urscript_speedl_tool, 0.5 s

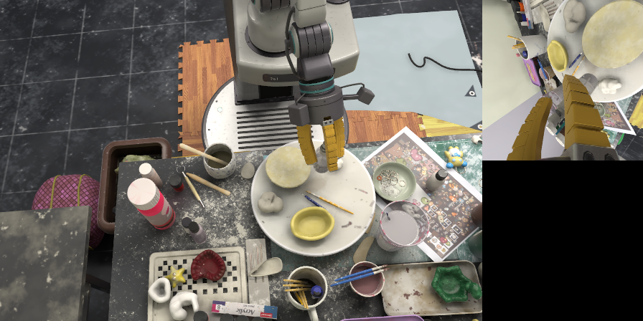R 111 791 352, 15 75 -65, -17 66 73, 39. Camera 955, -7 91 41, 100 8 0

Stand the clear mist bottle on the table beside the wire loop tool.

speedl(in_tool([0.033, -0.005, 0.002, 0.00, 0.05, 0.06]), a=5)
rq_move(175)
